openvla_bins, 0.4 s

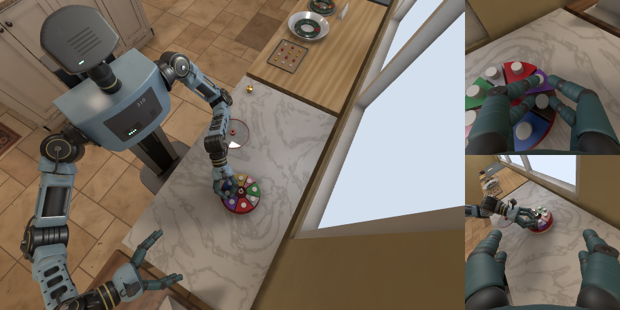R -188 284 581, 66 -28 70, 43 90 -5, 112, tips 19 -66 131, 19 66 131, -19 66 131, -19 -66 131. L -19 162 856, 22 93 30, -96 26 -12, 9, tips 19 14 130, 19 -11 129, -19 -17 130, -19 17 130. Base. Camera 946, 1 -39 -92

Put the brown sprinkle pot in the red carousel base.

128 128 128 128 128 128 255 128 128 128 128 128 128 128 128 128 128 128 128 128 129 130 128 128 128 69 128 137 129 128 118 130 128 118 130 128 138 130 128 128 128
